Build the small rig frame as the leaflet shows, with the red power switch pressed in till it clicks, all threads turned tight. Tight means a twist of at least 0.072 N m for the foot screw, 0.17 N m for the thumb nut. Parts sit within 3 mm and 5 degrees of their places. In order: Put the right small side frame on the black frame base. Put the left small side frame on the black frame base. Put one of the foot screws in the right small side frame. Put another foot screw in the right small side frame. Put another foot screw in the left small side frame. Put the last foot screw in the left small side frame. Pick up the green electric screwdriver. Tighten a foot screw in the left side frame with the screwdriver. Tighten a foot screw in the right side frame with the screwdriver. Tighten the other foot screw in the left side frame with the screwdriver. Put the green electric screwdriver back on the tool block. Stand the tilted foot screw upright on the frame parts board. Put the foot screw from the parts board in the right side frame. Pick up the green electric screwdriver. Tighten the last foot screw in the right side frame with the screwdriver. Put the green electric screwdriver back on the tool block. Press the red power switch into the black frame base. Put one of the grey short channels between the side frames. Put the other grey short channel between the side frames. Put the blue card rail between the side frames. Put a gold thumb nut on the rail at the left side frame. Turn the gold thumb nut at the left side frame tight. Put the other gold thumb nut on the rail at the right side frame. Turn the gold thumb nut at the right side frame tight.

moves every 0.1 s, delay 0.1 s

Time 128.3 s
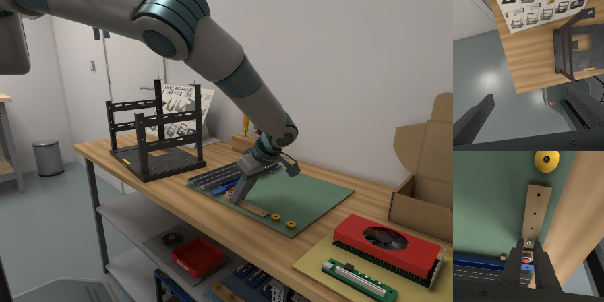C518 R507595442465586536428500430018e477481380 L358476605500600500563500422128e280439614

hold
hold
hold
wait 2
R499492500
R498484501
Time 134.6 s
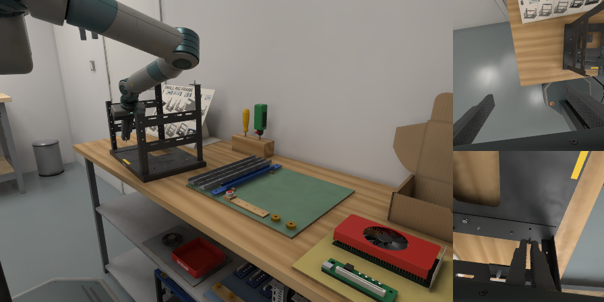C518 R387585561470587539421500439008e464494482 L342477608500600500570500429128e263439609

hold
hold
hold
hold
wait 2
R501499498
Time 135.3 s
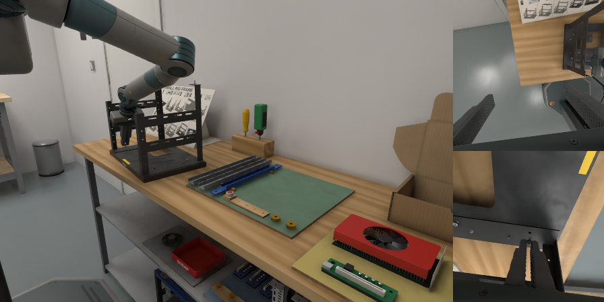C518 R386588562470587540420500440008e463496482 L343477608500600500570500429128e263439609

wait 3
R500499498
hold
hold
R500501498
R500503498
R500504498
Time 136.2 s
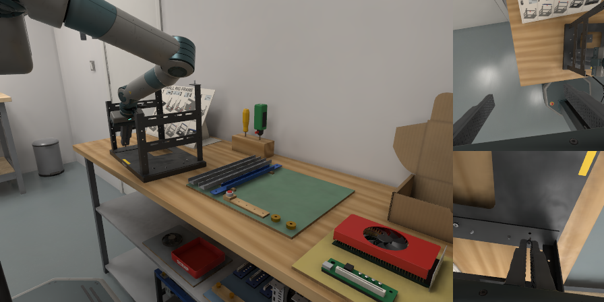C518 R386589562470587540420500440008e463496482 L343477608500600500570500429128e263439609

R500505498
hold
hold
hold
hold
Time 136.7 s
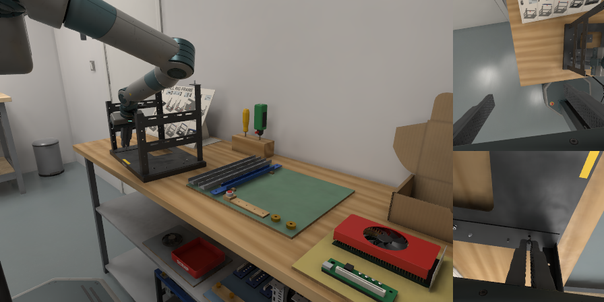C518 R386590562470587540420500440008e463497481 L343477608500600500570500429128e263439609

R500500499
R500501499
R500503499
R500504499
R500505498
R500505498
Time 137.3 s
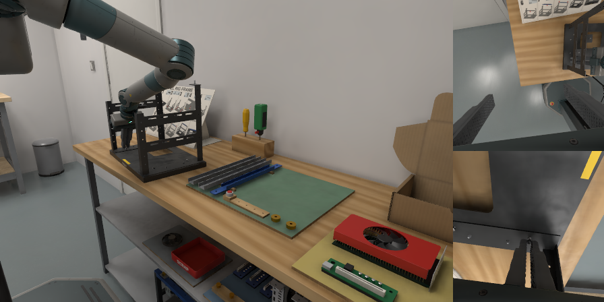C518 R386592562470587540420500440008e462498481 L343477608500600500570500429128e263439609

hold
hold
hold
R500500499500501500510
hold
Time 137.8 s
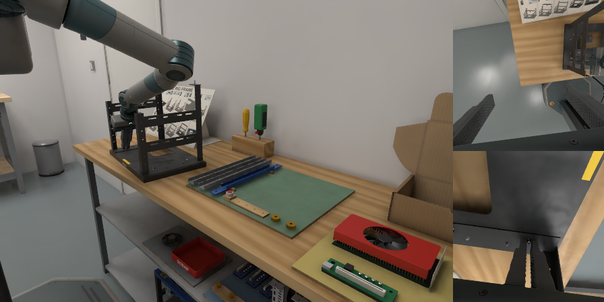C518 R386593562470587540420500440017e462499481 L343477608500600500570500429128e263439609

hold
hold
hold
hold
R501492497500500500540e502491504
R504485496500499499540e506484503
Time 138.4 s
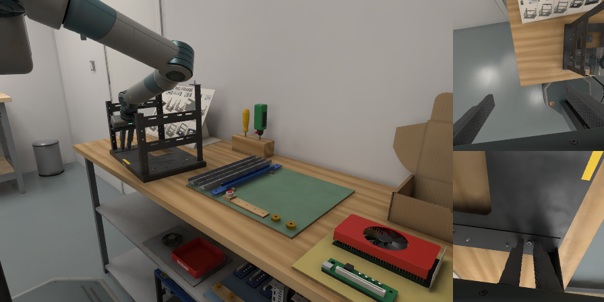C518 R386593562470587540420500440019e462499481 L343477608500600500570500429128e263439609

R517475495499496498533
R533470494497492497500
R549469493494486495500
R560470494492480493500
R567471494491477491500
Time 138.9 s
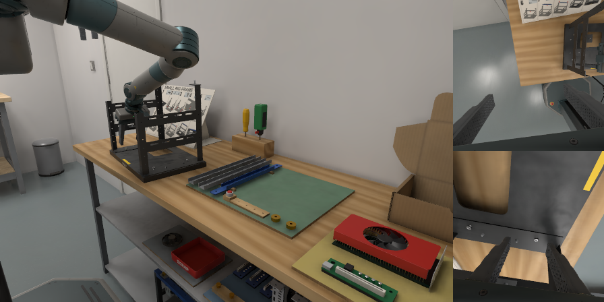C518 R396584560470589534426501433066e468481482 L343476608500600500570500429128e263439609

R570471495491475490500
R570471495491475490500
R570472495492474489500
R571472495493474488500
R572472495494474488500
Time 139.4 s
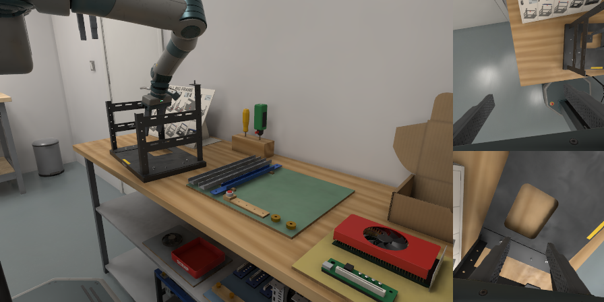C518 R424573559475596514452501412066e472465482 L343477608500600500570500429128e263439609

R572472494495474487500
R572471495495474487500
R572472493496474486500
R573471493497475486500
R573471492499475485500
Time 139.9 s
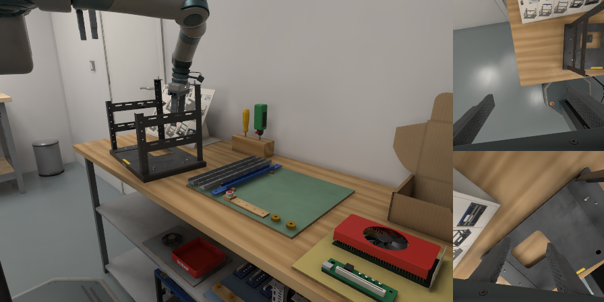C518 R449564558487599503482500402066e473459481 L343477608500600500570500429128e263439609

R573470492500475485500
R573470491501474486500
R573469490501474486500e508481484
R572469489502475486500e509480481
R571469489503475486500
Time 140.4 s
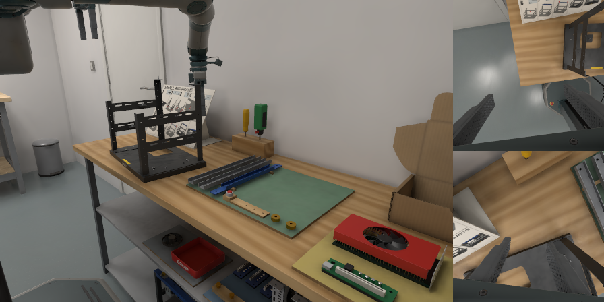C518 R477553555506600501516501401066e476451475 L343477608500600500570500429128e263439609

R571468489505475486500
R570468488505475487500
R570468489506475487500
R569468490507475488500
R569469490508475488500
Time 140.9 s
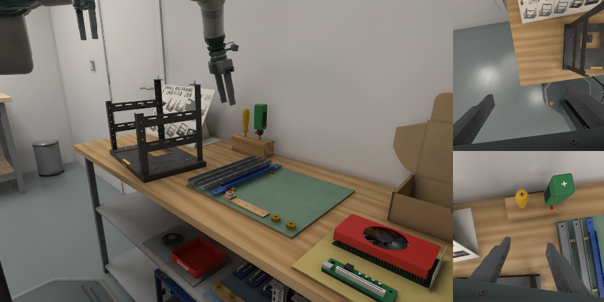C518 R508540551522597513551500414066e482444461 L343476608500600500570500429128e263439609

R566474491508477490500
R558489495506484492500
R545505500
R528512502
R514508502501499499500
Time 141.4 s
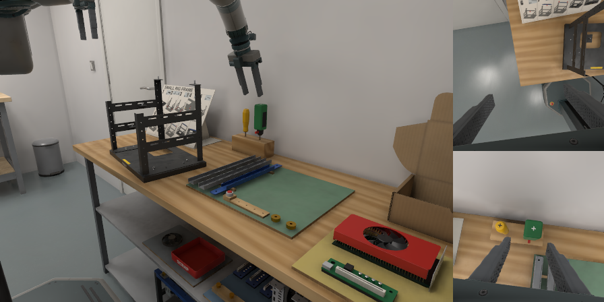C518 R529534549527593527570500429066e485446453 L343476608500600500570500429128e263439609

hold
R501499499
hold
hold
R504512505
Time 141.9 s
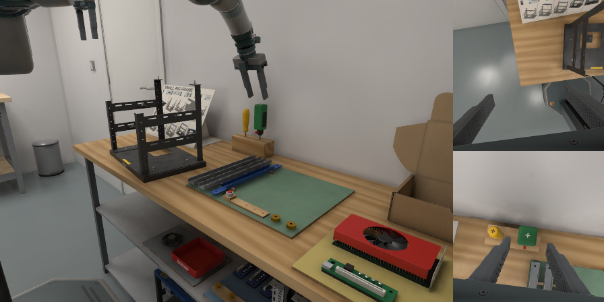C518 R533536550528592527571500429066e485449454 L343476608500600500570500429128e263439609

R508524511500501500500
R509531513
R509530511
R508527508
R507524506
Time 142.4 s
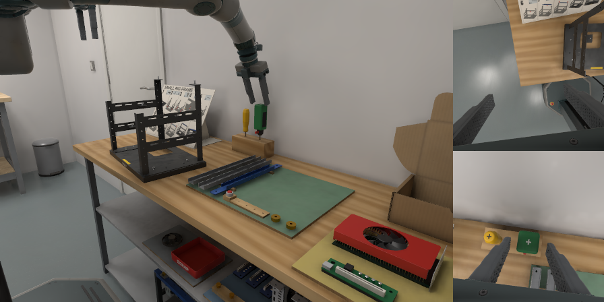C518 R536544554527592527570500429066e483455461 L343477608500600500570500429128e263439609

R505517503
hold
hold
R500500499
hold
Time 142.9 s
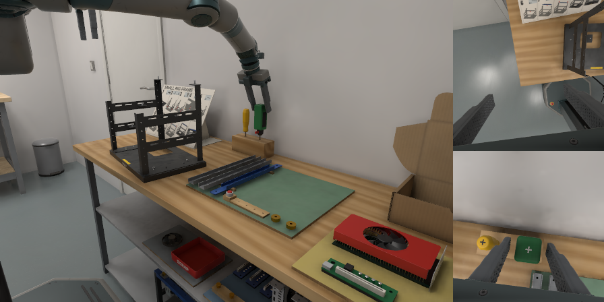C518 R538550556528592527570500429066e481461465 L343477608500600500570500429128e263439609

hold
R499499499500500500460
R499499498500500500460
R499499498500500500460
R499499498500500500490
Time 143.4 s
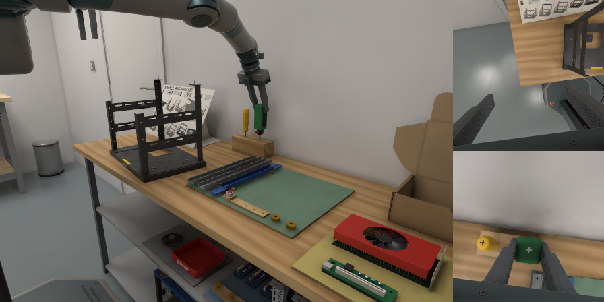C518 R538551556528592527570500429041e481461465 L343477608500600500570500429128e263439609

R499499498500501500490
R499499498500501500490
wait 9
R499487498
R499475498e500485501
R499461498
